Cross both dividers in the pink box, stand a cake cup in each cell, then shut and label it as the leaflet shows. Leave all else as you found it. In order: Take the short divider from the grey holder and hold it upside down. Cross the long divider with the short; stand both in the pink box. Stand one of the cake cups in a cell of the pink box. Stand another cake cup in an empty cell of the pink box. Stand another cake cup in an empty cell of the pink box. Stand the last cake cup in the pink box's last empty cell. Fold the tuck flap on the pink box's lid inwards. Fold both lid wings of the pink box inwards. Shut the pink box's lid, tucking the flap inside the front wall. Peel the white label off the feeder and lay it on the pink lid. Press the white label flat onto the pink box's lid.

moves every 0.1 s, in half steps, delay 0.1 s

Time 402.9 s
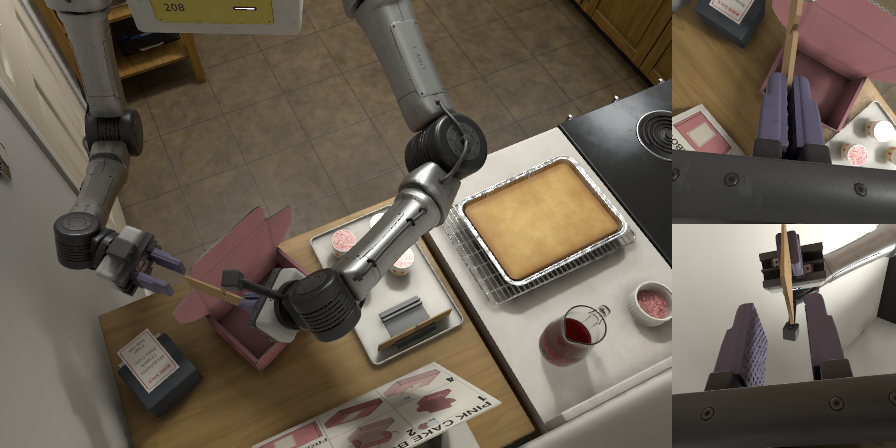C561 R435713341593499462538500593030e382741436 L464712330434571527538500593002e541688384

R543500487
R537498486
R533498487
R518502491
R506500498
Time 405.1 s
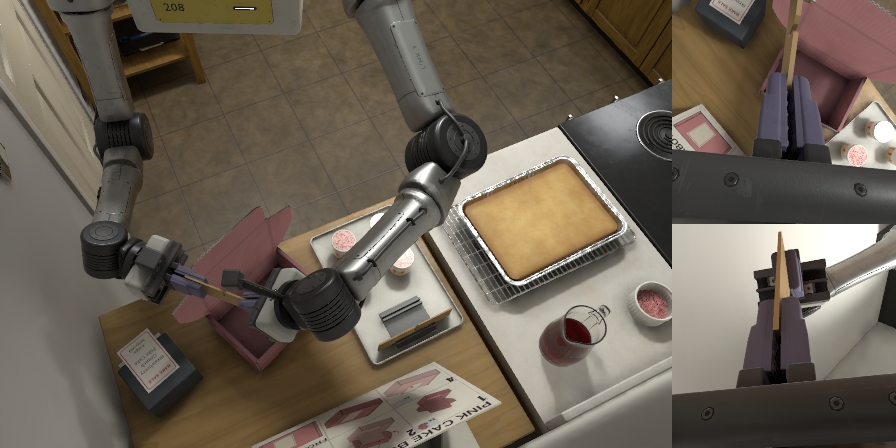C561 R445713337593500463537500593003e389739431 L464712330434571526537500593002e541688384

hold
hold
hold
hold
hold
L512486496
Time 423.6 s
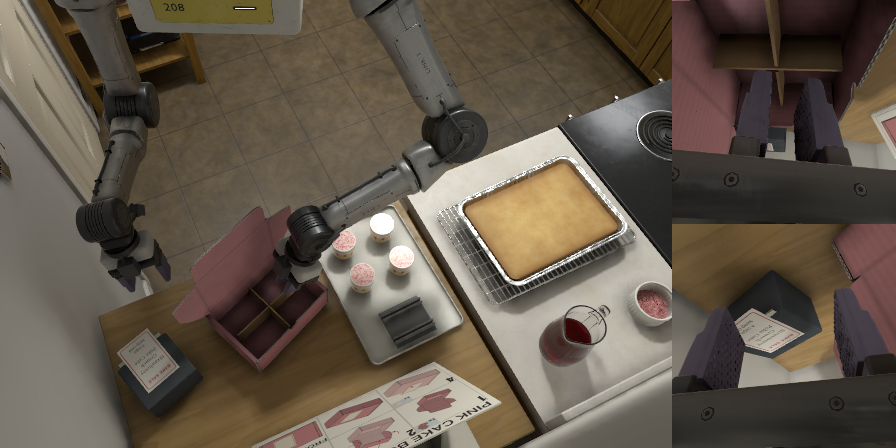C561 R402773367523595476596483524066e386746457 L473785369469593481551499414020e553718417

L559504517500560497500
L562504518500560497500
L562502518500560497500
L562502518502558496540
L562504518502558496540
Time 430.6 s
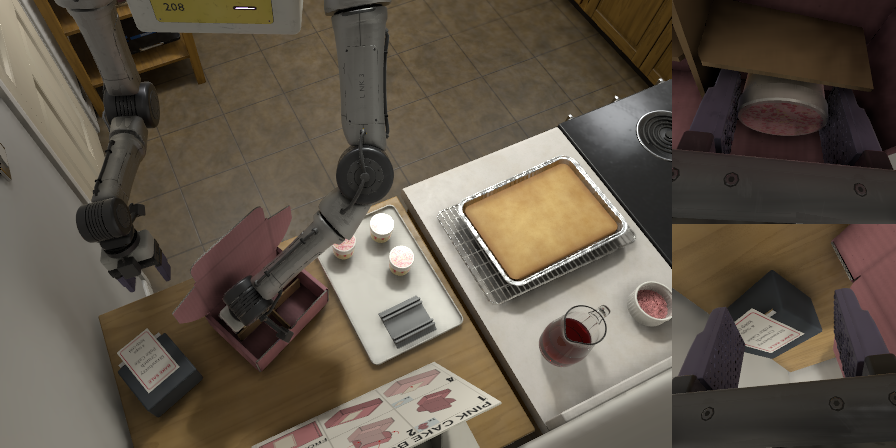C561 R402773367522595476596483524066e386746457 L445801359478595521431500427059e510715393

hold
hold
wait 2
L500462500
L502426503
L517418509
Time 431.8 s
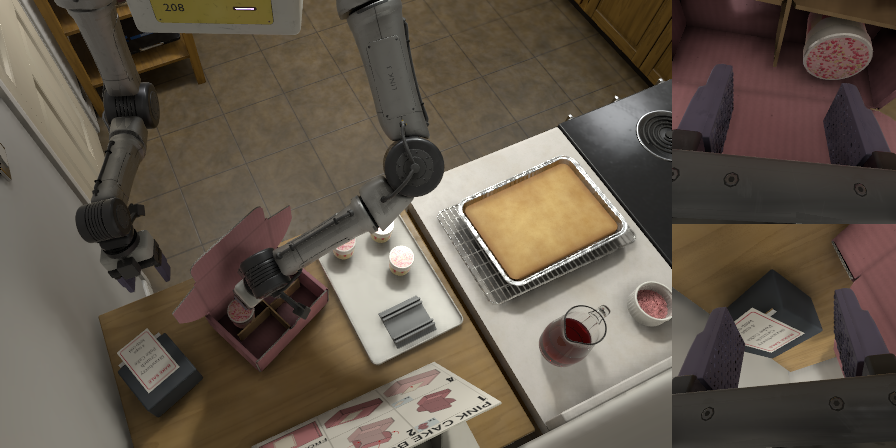C561 R402773366523595476596483524066e386746457 L457785367478595521431500427066e534708393

L599504578
L597504576500500500510
L597510576
L598516574
L598522574
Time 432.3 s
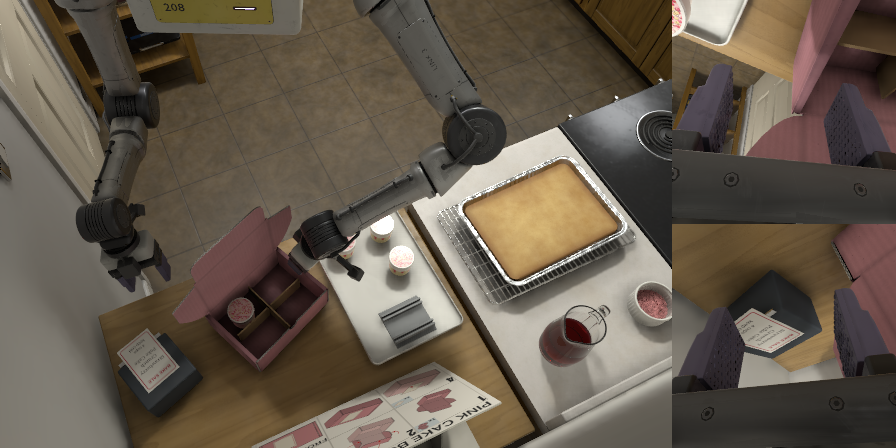C561 R402773366523595476596483524066e386746457 L484786387477595520431499427071e560704408

L590524570e559474556
L556516543
L519506515
hold
hold
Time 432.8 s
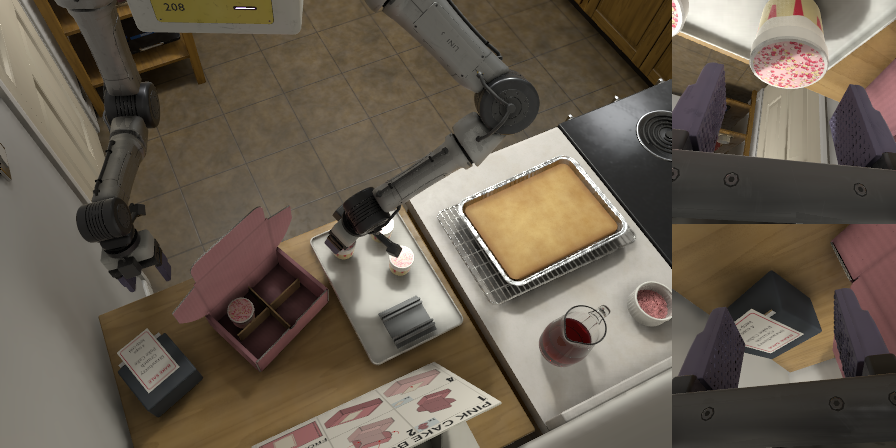C561 R402773367523595476596483524066e386746457 L502791401477595521431499427076e572699419

L500522497
L499542496
L497550500
L498544501
L500528500
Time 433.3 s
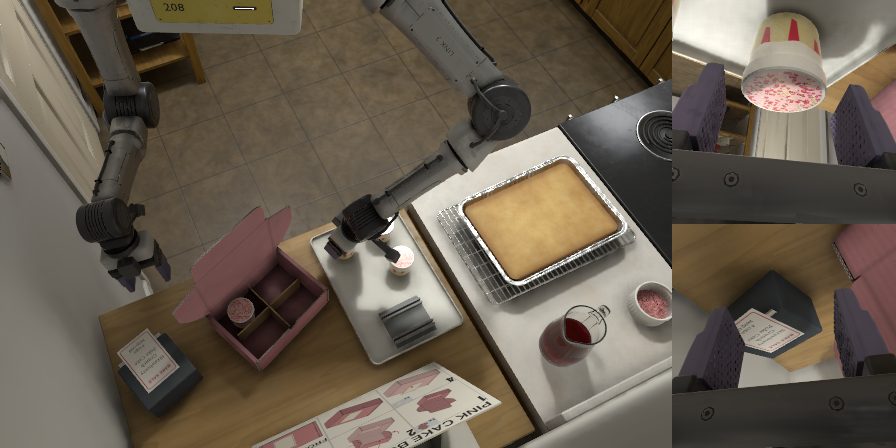C561 R402773366522595476596483524066e386746457 L501798400477595521431500427076e569703419

L500510500500500500500
hold
L502500499500500500497
hold
hold
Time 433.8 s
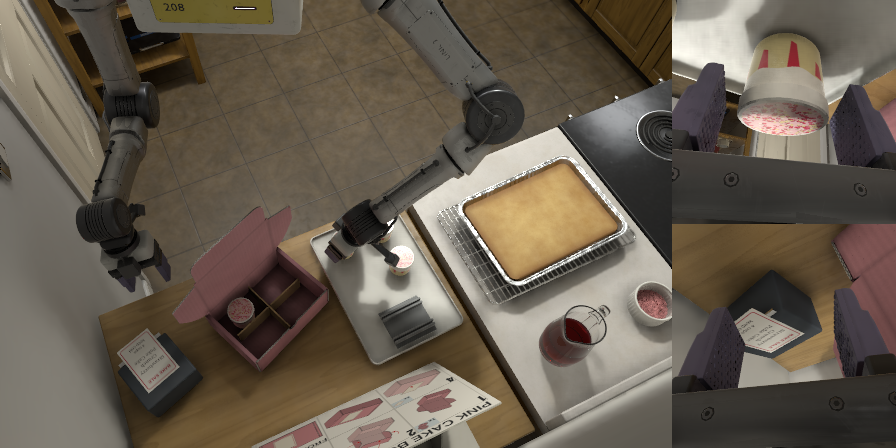C561 R402773366522595476596483524066e386746457 L502801400478595521431500427075e568704419

L500498500500500500497
hold
L500500500500500500497
hold
L500500500500500500497
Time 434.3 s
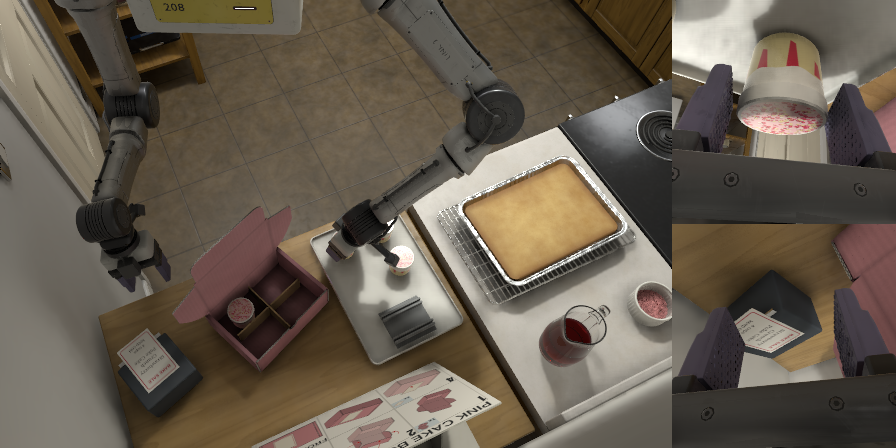C561 R402773366522595476596483524066e386746457 L502801400477595521431500427067e568704419

hold
L500500500500500500497
hold
L500500500500500500497
hold
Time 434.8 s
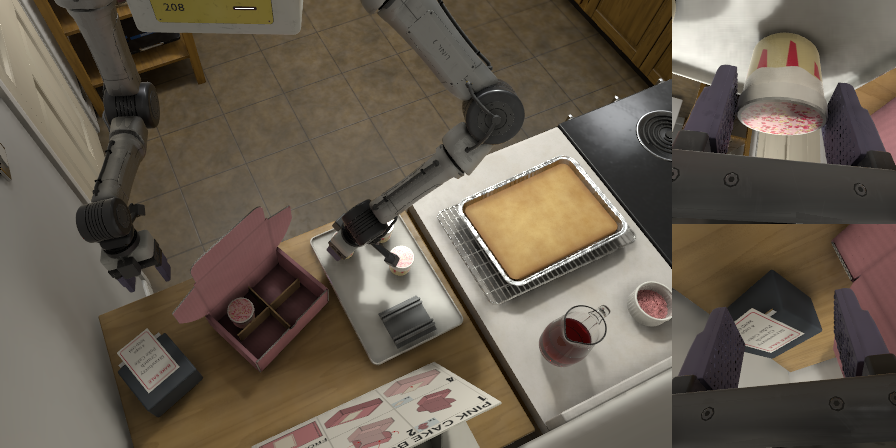C561 R402773366522595476596483524066e386746457 L502801400477595521431500427058e568704419

L500500500500500500497
hold
L500500500500500500497
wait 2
L500458500
L497416500
L490404490
L472416481
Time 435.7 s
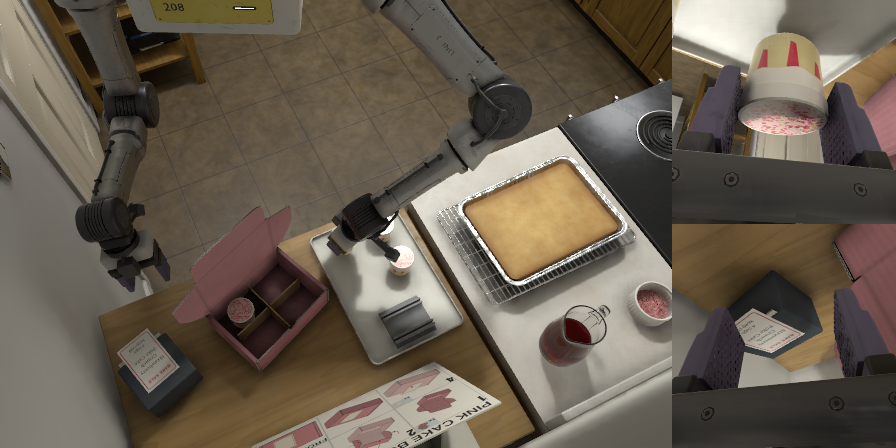C561 R402773367522595476596483524066e386746457 L501793400478595521431500427057e571700419

L437444461
L403470441e437520432
L384488428
L385496427
L386502429
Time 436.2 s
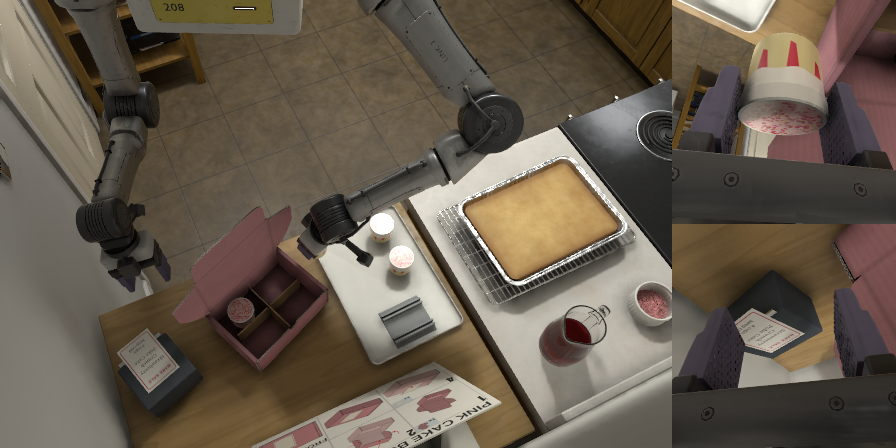C561 R402773366522595476596483524066e386746457 L483780389477595521431500427057e562701407

L390504433
L430502456
L478500484
hold
hold
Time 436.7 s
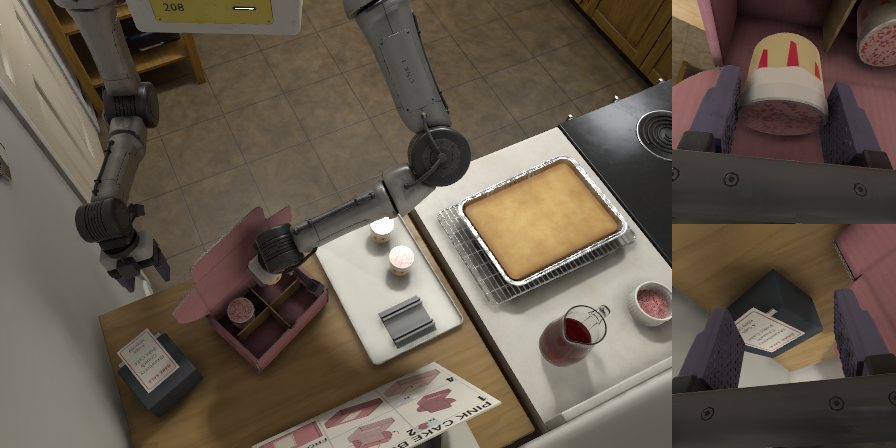C561 R402773366522595476596483524066e386746457 L462780376478595521431500427057e542706396

L498520501
L501542502
L501558502
L502562499
L500562500
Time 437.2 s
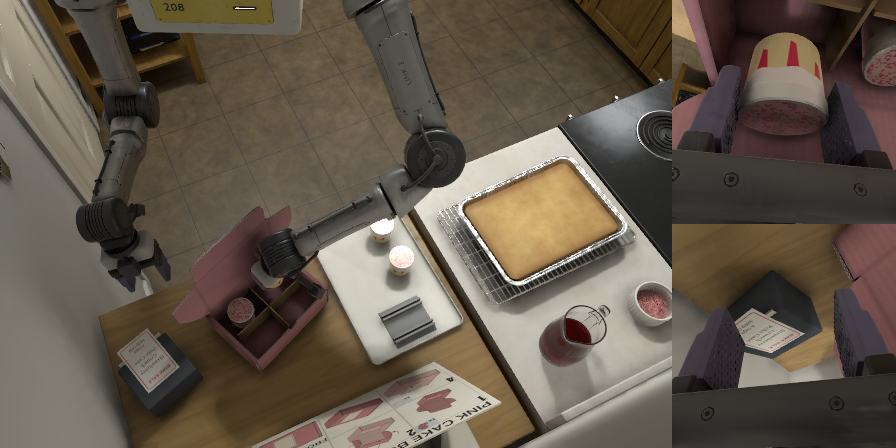C561 R402773367522595476596483524066e386746457 L462788376477595521431500427057e540709398

L500556500
L500542500
L500528500500500500509
L500514500
hold
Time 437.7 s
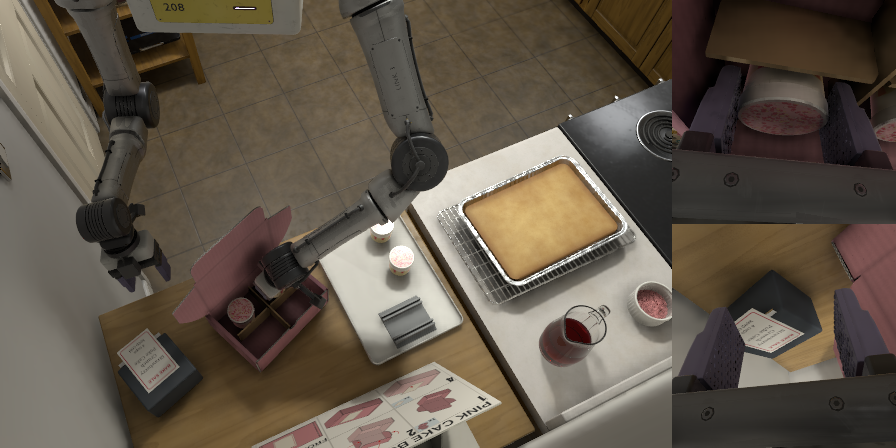C561 R402773366522595476596483524066e386746457 L462801376477595522431500427057e534715400

hold
hold
hold
L502460499e517476487
L504422499
L524418502
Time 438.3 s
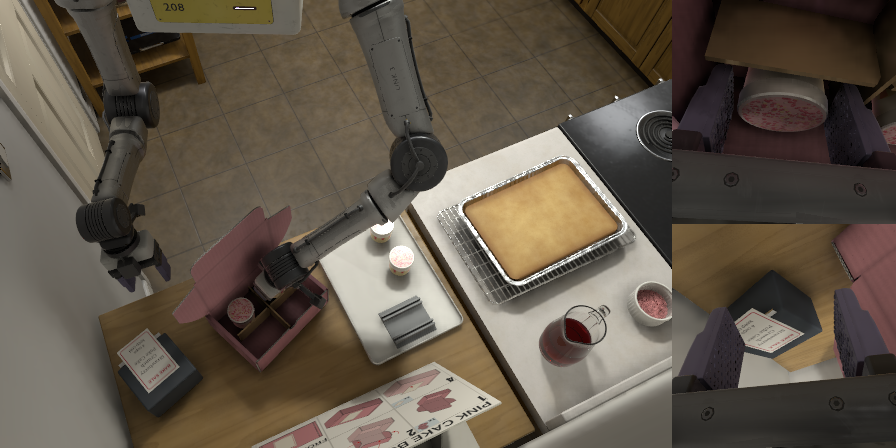C561 R402773367522595477596483524066e386746457 L462798377477595522431500427066e535714399

L547440512
L583468519
L611492523500500500510
L628506527
L628508527
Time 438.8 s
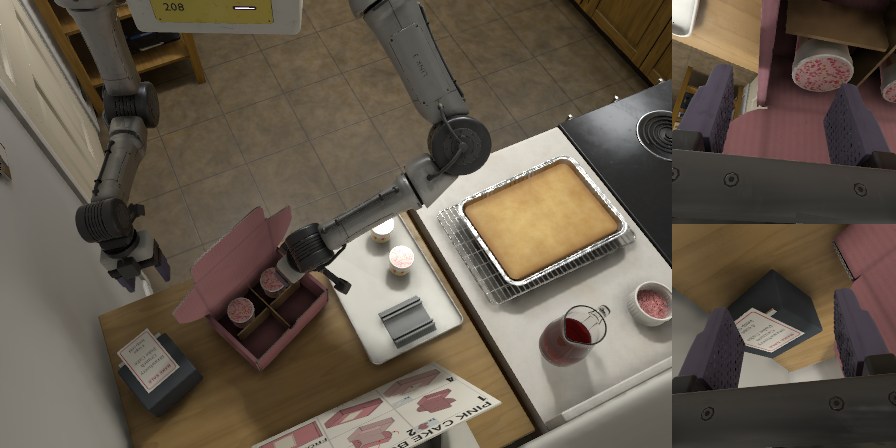C561 R402773366523595476596483524066e386746457 L478785379477595521431500427066e553704403

L625508524
L625512527e568462551
L625514527
L625514524
L626514526
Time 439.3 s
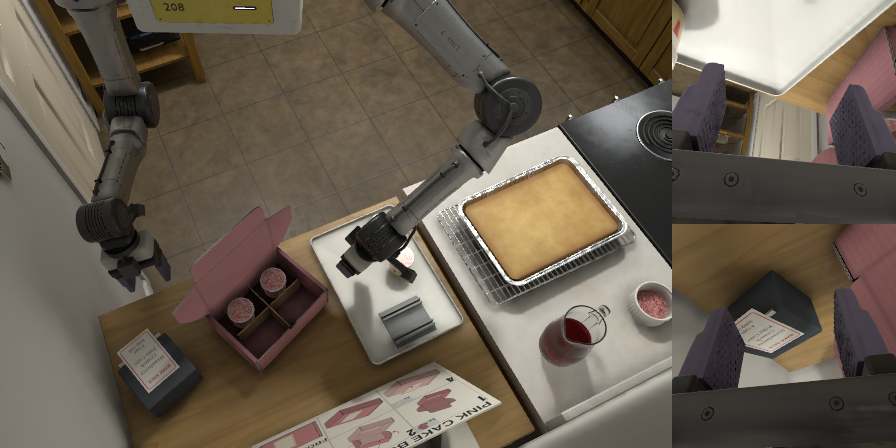C561 R402773367523595476596483524066e386746457 L512788386477595521431500427076e573695417

L618514525
L575508515
hold
hold
hold
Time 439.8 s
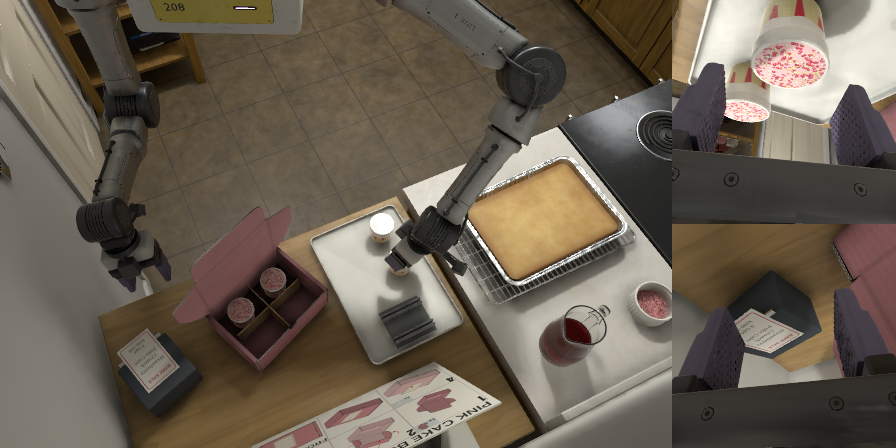C561 R402773366523595476596483524066e386746457 L535790390477595521431500427076e581689427

L499522498
L498544497
L497552500
L500544500
L500526500
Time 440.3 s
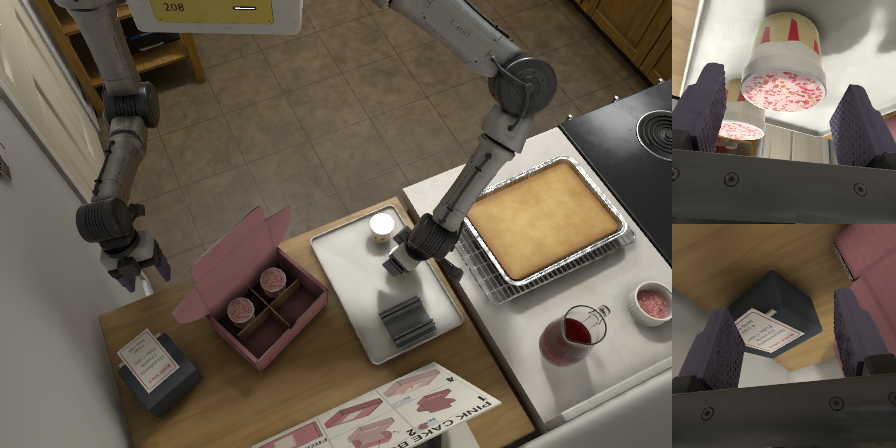C561 R402773366522595476596483524066e386746457 L534798390477595521431500427076e578694425

hold
L500500500
L500500500500500500497
L500500500
hold
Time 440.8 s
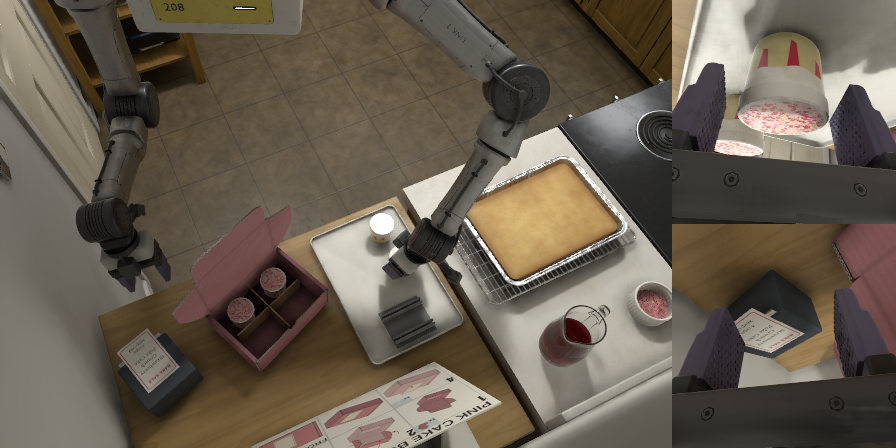C561 R402773366522595476596483524066e386746457 L534801390477595521431500427076e577696425

L500500500500500500497
hold
L500500500500500500497
hold
L500500500500500500497
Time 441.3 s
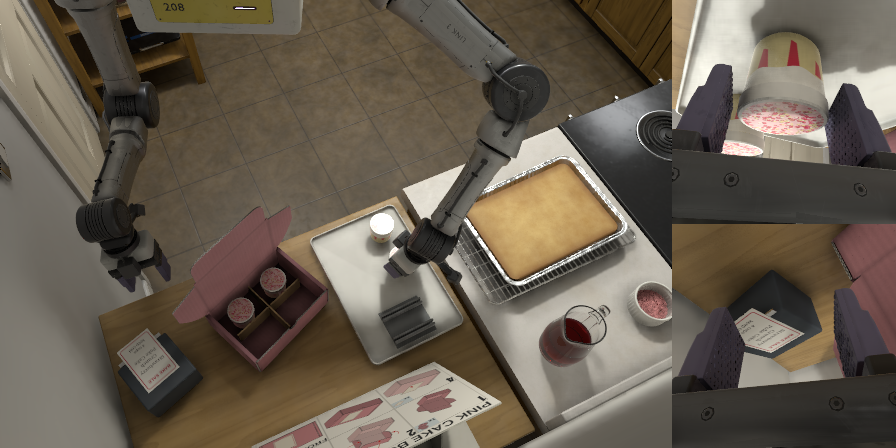C561 R402773366522595476596483524066e386746457 L534801390477595521431500427067e577696425

hold
L500500500500500500497
hold
L500500500500500500497
hold
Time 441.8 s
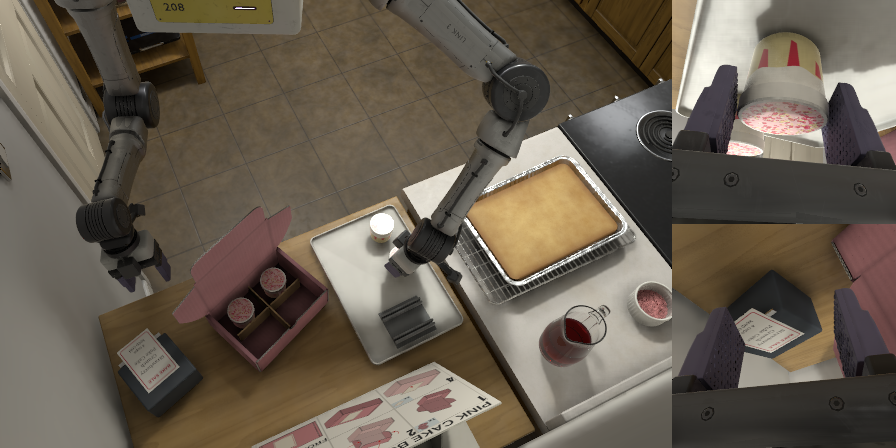C561 R402773366522595476596483524066e386746457 L534801390477595521431500427058e577696425

L500500500500500500497
hold
L500500500500500500497
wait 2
L500458500e518470501
L499418498
L493404491
L473418485
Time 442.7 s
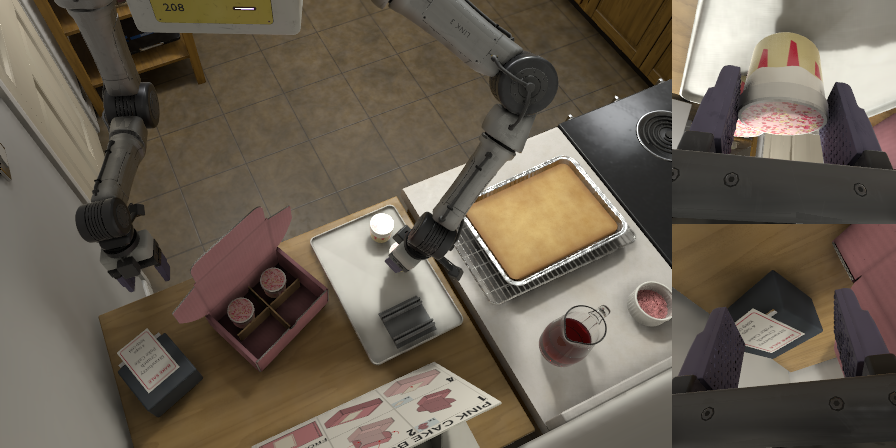C561 R402773367522595476596483524066e386746457 L534793390478595521431500427057e580691425

L437446465
L406472444
L384488433
L383494434e431534422
L386494434
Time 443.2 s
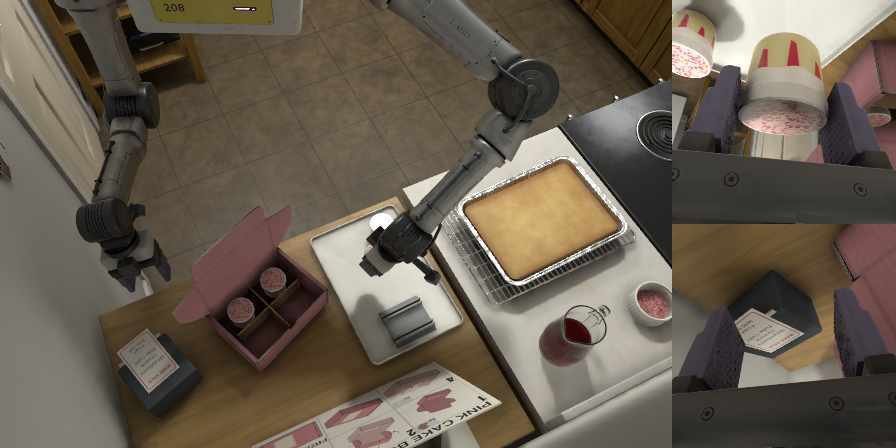C561 R402773366522595476596483524066e386746457 L516780379477595521431500427057e575691417

L384496433
L384500433
L384500433
L384500433
L384502433e388516440
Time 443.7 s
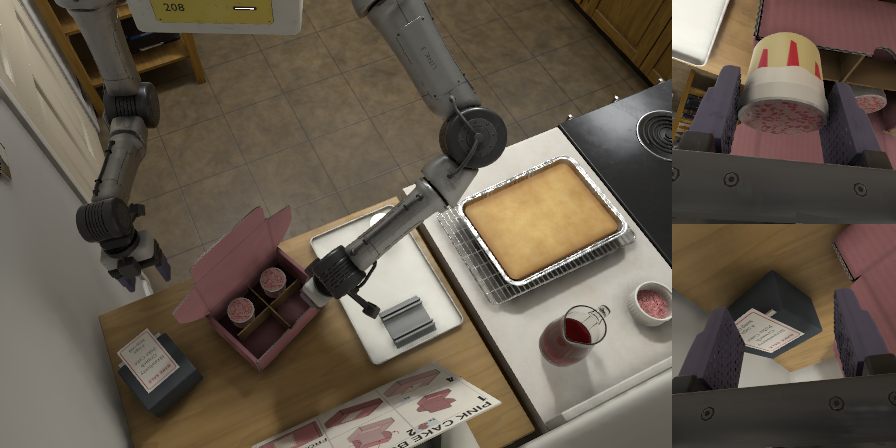C561 R402773366522595476596483524066e386746457 L485780362477595521431500427057e553699398

L384502433e381510445
L391502438e382508455
L433500463
L477500487
hold
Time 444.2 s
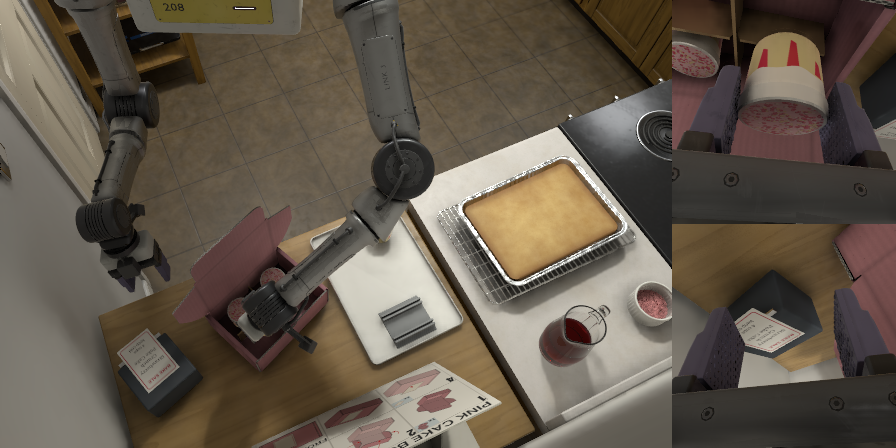C561 R402773366522595476596484524066e387746457 L457780347477595522431500428057e524703386

hold
L500520500
L501542502
L500558503
L500562500
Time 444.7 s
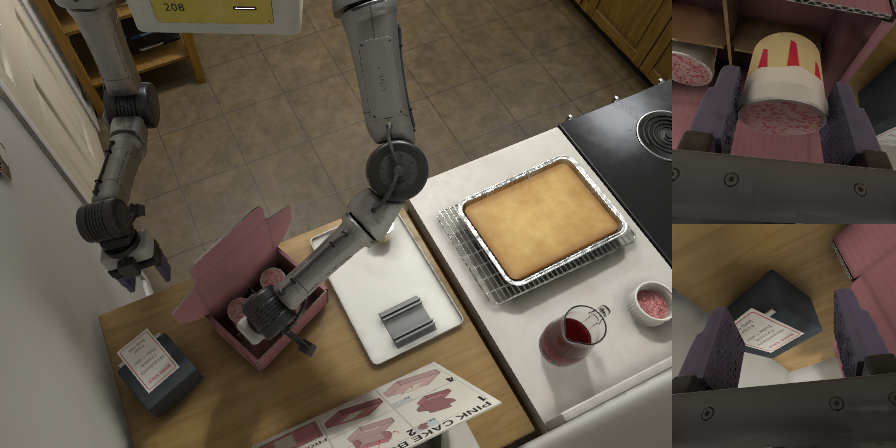C561 R402773366522595476596483524066e386746457 L458785347478595521431500427057e522705387

L502562499
L500556500
L500542500
L500528500500500500509
L502514499
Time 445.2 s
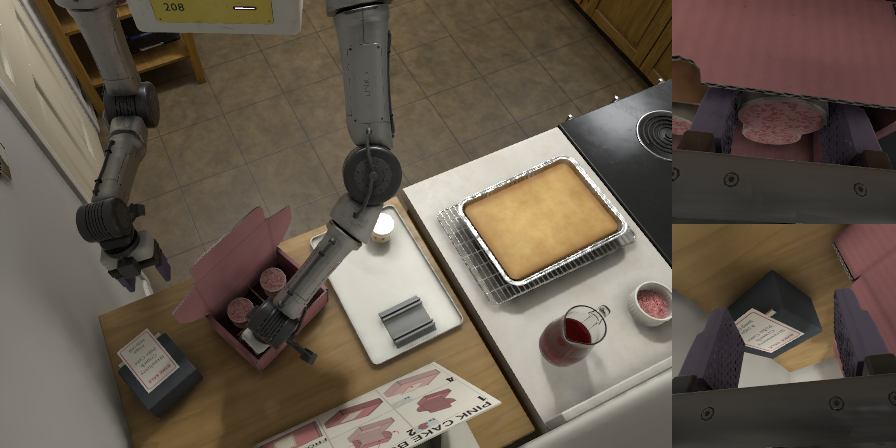C561 R402773367522595476596483524066e386746457 L458799347477595522431500427057e512712390

hold
hold
hold
hold
L500458500
L502420503e565460480
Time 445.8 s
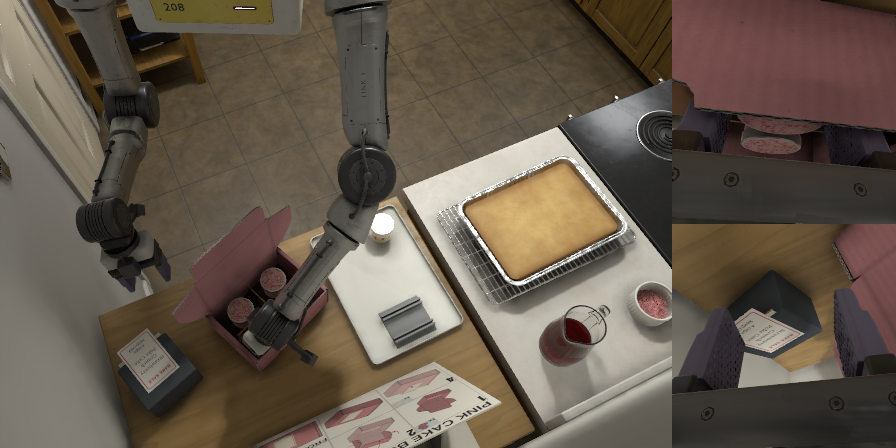C561 R402773366522595476596483524066e386746457 L458801347477595521431500427066e510713391

L522416516e587458485
L542440541
L567472570
L587492587
L598502596
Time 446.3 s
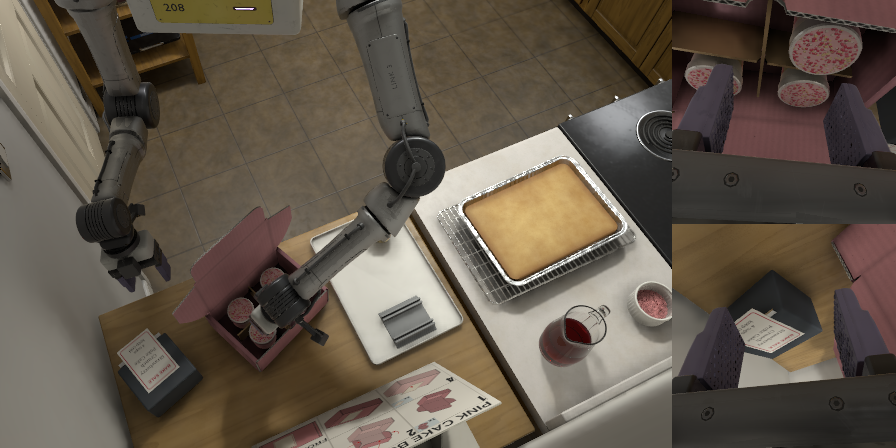C561 R402773366523595476596483524066e386746457 L466785354477595521431500427066e533705391

L597504599502500499510
L596506598
L595506596e592474566
L596508595e586470568
L596510595e579470573
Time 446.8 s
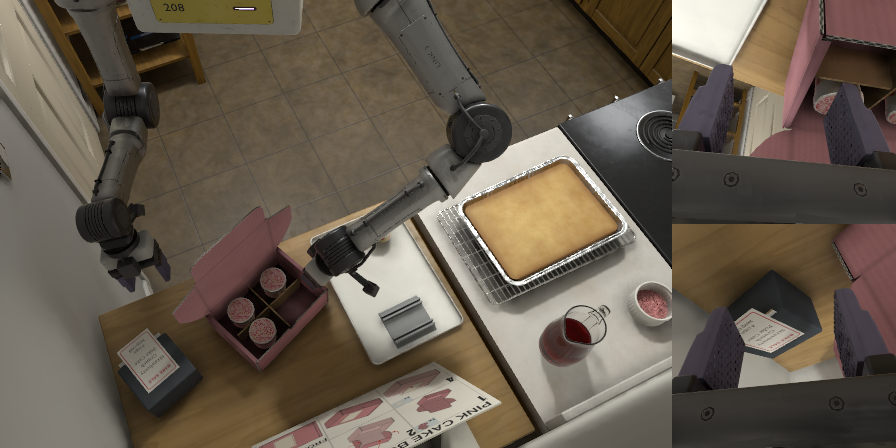C561 R402773367523595477596483524066e386746457 L491786380478595521431500427068e561700407

L595514596e572470576
L595516596e563466575
L594516594
L589514588
L556508555
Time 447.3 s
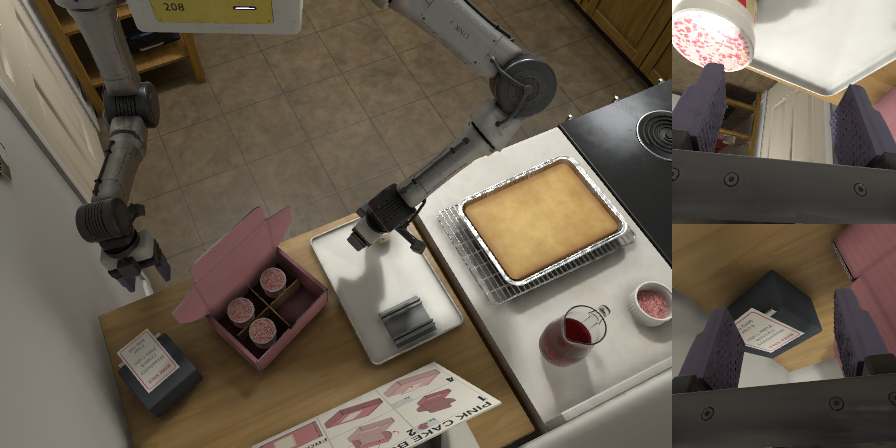C561 R402773366523595476596483524066e386746457 L517790404478595521431500427076e580692426

L520502520
hold
L499500498500500500500
L500504497
L498522497
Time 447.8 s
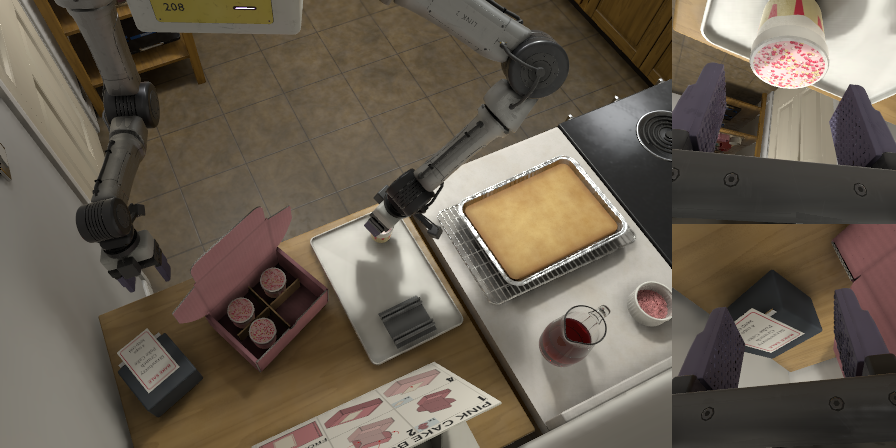C561 R402773367522595476596483524066e386746457 L524791412478595521431500427076e584689432

L498542497
L497550500
L500544500
L500526500
hold
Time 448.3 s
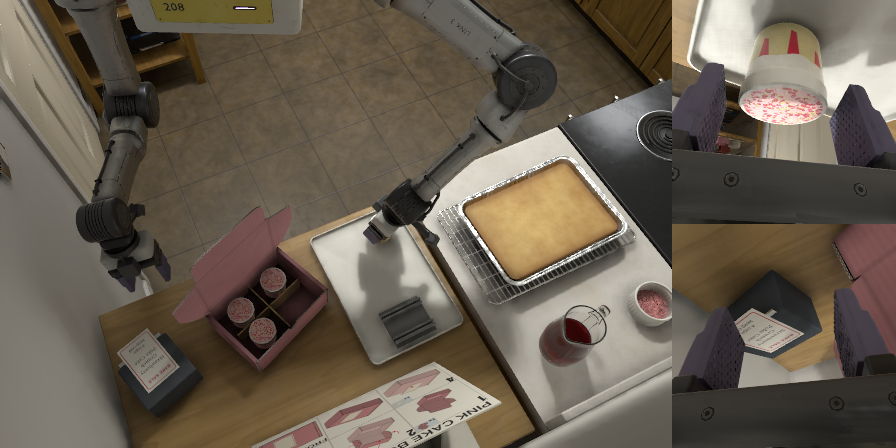C561 R402773367522595476596483524066e386746457 L524800411478595521431500427076e580695430

hold
L501500502500500500497
hold
L500500500
L500500500500500500497
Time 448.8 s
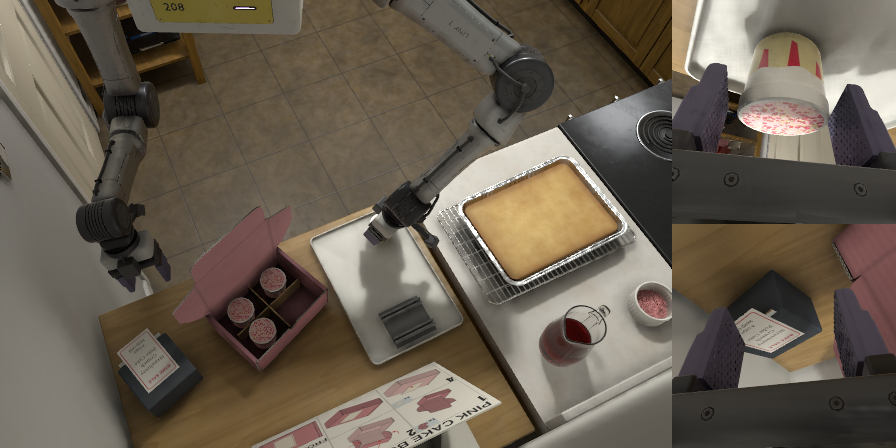C561 R402773366522595476596483524066e386746457 L524801411478595521431500427073e580695430

hold
L500500500500500500497
hold
L500500500500500500497
hold
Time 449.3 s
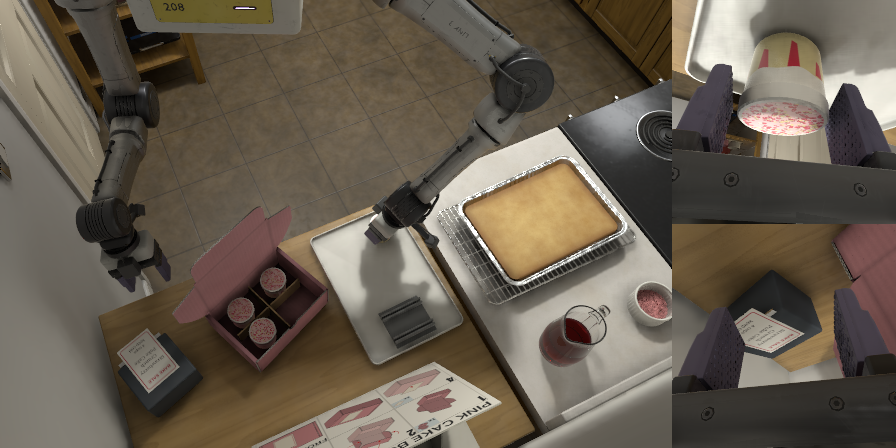C561 R402773366522595476596483524066e386746457 L524801411478595521431500427064e580695430

L500500500500500500497
hold
L500500500500500500497
hold
L500500500500500500497
